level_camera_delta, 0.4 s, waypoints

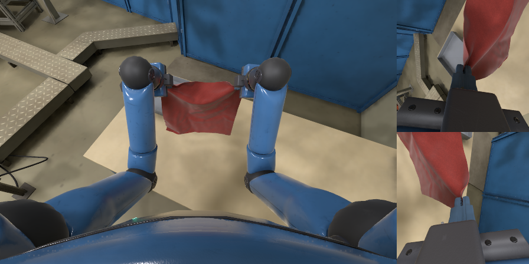R 145 479 463, -13 79 60, 6 -60 80, 2. L -112 475 467, 14 78 60, 4 61 -79, 3. Base. Head 0 60. Camera 1685, 0 87 50, 100 0 0

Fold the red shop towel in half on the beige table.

R499500501500500500501 L499501501500500500502 B476442578 E499500
